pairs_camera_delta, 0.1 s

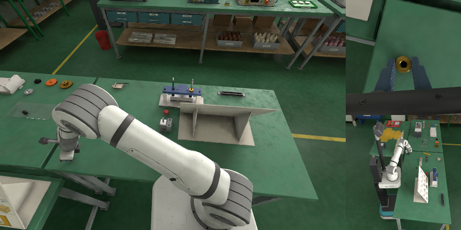R -519 209 755, -45 60 66, -21 -79 58, 25. Base. Head -2 53. Camera 764, 0 -60 -80

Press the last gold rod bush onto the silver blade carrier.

position x=+0 y=-1 z=-2 grip=-24 | base forward=+0 left=+0 turn_left=+0.0 | head pan=+0.1 tilt=+0.0
